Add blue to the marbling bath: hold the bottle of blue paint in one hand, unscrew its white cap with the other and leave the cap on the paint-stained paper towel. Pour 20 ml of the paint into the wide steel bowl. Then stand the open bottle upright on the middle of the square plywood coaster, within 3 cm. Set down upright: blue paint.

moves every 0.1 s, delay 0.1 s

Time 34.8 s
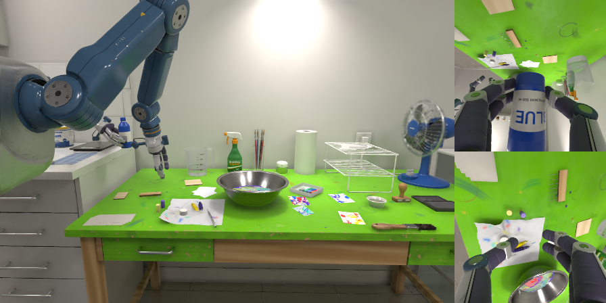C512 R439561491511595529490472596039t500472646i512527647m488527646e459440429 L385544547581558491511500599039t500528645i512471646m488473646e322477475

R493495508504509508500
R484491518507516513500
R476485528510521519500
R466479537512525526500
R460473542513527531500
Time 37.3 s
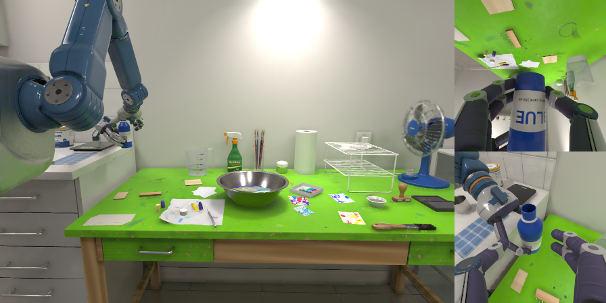C512 R390527540457558569583496555068t500457646i512542647m488542646e413430440 L385544548581558491511500599039t500528645i512472646m488473646e322477475

R491511511
R492510509t500498500
R493508506
R496504502t500495500
Rt500494500
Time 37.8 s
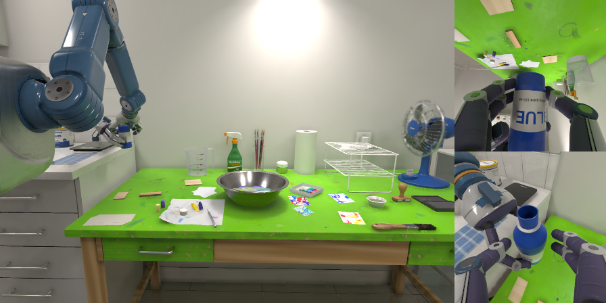C512 R386532546456558569583497555064t500461645i512542647m488542646e408436447 L385544548581558491511500599039t500528645i512472646m488473646e322477475

R499501497t500493500
Rt500493500
Rt500492500
Rt500511500i500488500m500488500
hold
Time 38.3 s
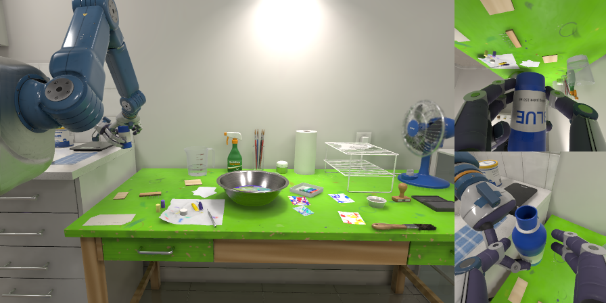C512 R386532546456557569583497555065t500460645i512542647m488542646e408436448 L385544547581558491511499599039t500528645i512472646m488473646e322477475

Rt500512500i500488500m500488500 L500502489497499502500
Ri500488500m500488500
Rt500505500i500495500m500501500
Rt500506499i500495499m500495499
R499500497t500520494i500486496m500485496
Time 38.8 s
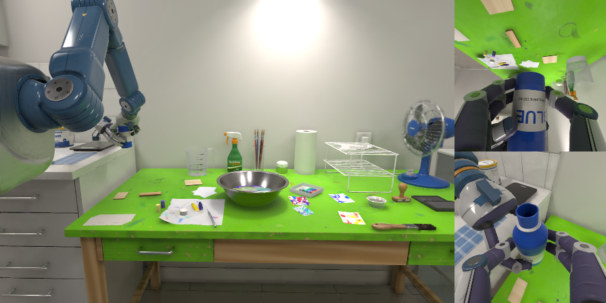C512 R386533546457558569583496555043t500471646i512530647m488532647e407436448 L385544548581559492510500599039t500528645i512472646m488473646e322477475

Rt500531486i500475491m500474491
Rt500533485i500472490m500472491
Rt500534484i500471489m500471490
Rt500533485i500471490
hold
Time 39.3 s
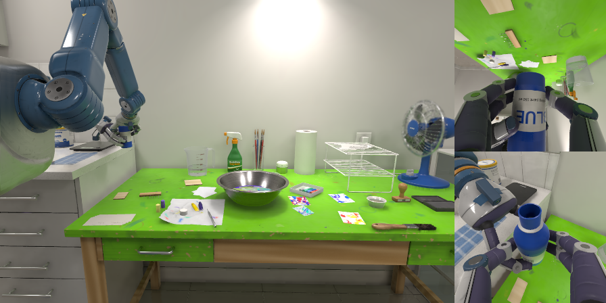C512 R386533546457558570584496555040t500473645i512530647m488531646e407436448 L385544548581559492510500599039t500528645i512472646m488473646e322477475

hold
Lt500483495i500515496m500515496
Lt500501500i500501500m500501500
Lt500502500i500498500m500498500
Lt500504500i500496500m500496500
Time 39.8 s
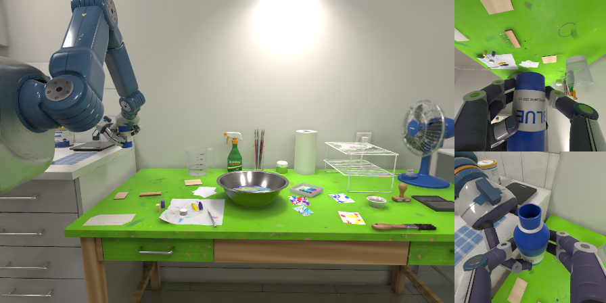C512 R386533546457558570584496555040t500473645i512530647m488531646e407436448 L385543548581559492510500599042t500529645i512470646m488471646e322477475

Lt500510500i500490500m500490500
Lt500515500i500485500m500485500
Lt500512500i500489500
Lt500506500i500495500m500493500
Lm500499500
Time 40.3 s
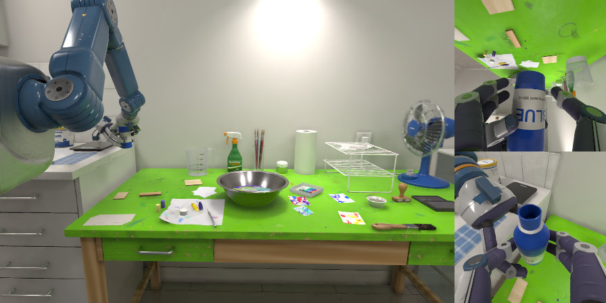C512 R386533546457558569583496555040t500473645i512530647m488530646e407436448 L385544548581559492510500599070t500544645i512457647m488457647e322477475

L498504488
hold
L497502489
L493500490
L488496490
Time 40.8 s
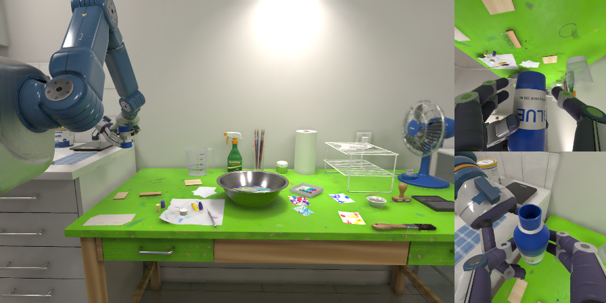C512 R386533546457558569584496555040t500473645i512530647m488530646e407436448 L385543548580559491510500599070t500544645i512457647m488457647e322477475

L482492491
L476488492
L474487492
L476488492498500500500
L481491492
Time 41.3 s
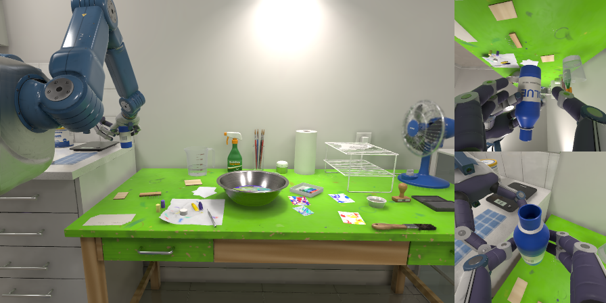C512 R385533546457558569583496555040t500473645i512530647m488530646e407436448 L374535549581559492510500599070t500544645i512457647m488457647e317471474

L487495490
L492499490
hold
L499504491
hold
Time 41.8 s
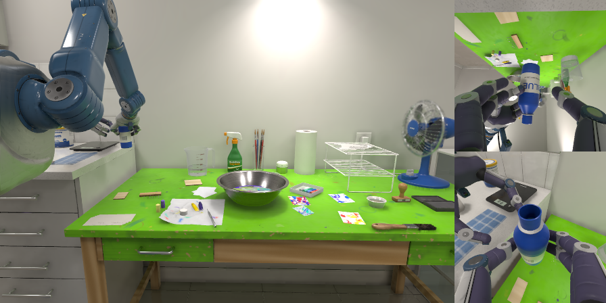C512 R386533546457558569584496555040t500473645i512530647m488530646e407436448 L369532549581559492510500599070t500544645i512457647m488457647e313468473

hold
hold
hold
L500503490
hold
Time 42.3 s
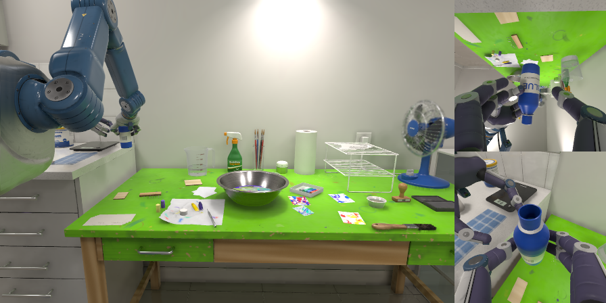C512 R386533546457558569584496555040t500473645i512530647m488530646e407436448 L369532549580559492510500599070t500544645i512457647m488457647e313468474

hold
L499503491
hold
R500499497
R504500497501501500500
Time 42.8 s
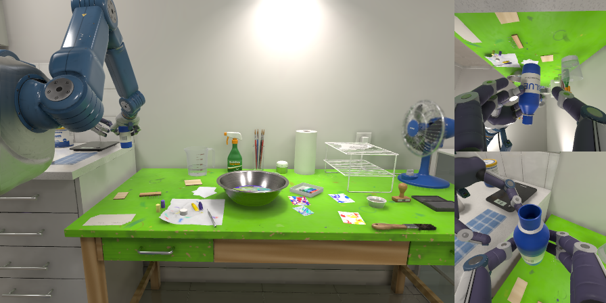C512 R386533546457558569583496555040t500473645i512530647m488530646e407436448 L369532549580559491510500599070t500544645i512457647m488457647e313468473

R509500497501504500500
R518502498502508501500
R527503498504512502500
R536505497505516502500
R543505497505519503500
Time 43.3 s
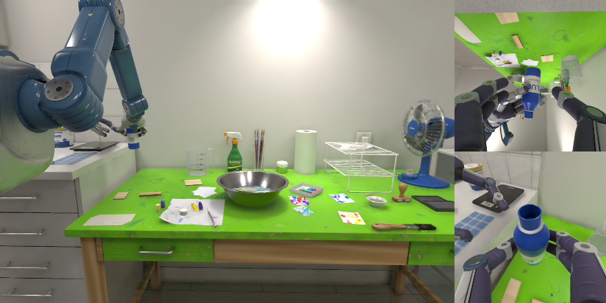C512 R396534546466554577591496542040t500473645i512530647m488530646e412436448 L369532549581559492510500599070t500544645i512457647m488457647e313468473

R546506496505520503500
R548506495506521503500
R548506494505521504500
R549506493505522504500
R550506492505522505500
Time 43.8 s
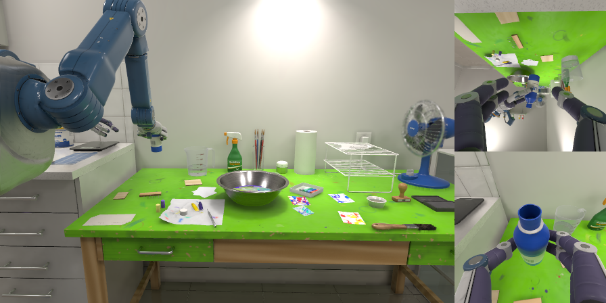C512 R421538545495545589600500506040t500473645i512530647m488530646e427439450 L369532549581559492510500599070t500544645i512457647m488457647e313468473

R549506491505522505500
R550506490505522505500
R551505489505522506500
R551505488505522506500
R551505488505522507500
